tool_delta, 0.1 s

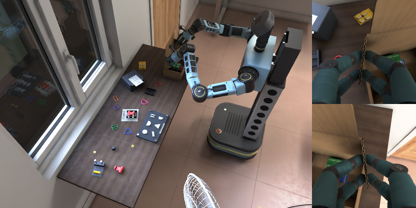R 139 1274 1553, -61 78 11, 16 -1 99, 0, tips 19 -6 130, 19 7 131, -19 11 130, -19 -3 129. L 62 1275 1354, -52 78 33, 55 1 84, 0, tips 19 7 130, 19 -7 130, -19 -12 130, -19 2 129. Base. Camera 1439, -2 79 61, 100 2 0

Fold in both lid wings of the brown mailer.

R490487501482514522500t500511495i500481490m500485493r500512493 L489513500518515477501t500489495i500517491m500516492r500486491 B500500500
